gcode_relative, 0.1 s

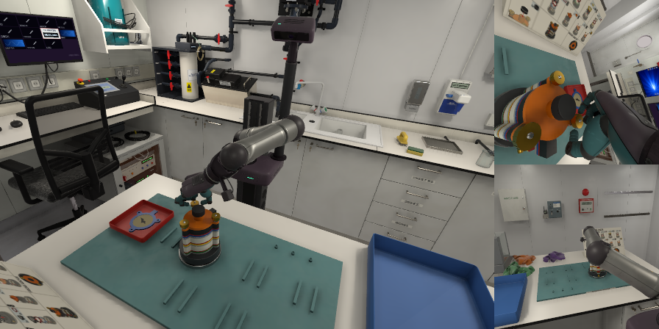R 583 77 163, -28 -21 -94, 61 -79 -1, 20, tips 16 22 107, 17 71 107, 7 44 74, -10 41 66, -21 39 59. Base. Camera 1087 473 661, -81 -35 -47, -43 90 6

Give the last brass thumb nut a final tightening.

G91 G1 X0.4 Y-1.0 Z0.2 A-0.4 B-0.1 C8.5 S20.6
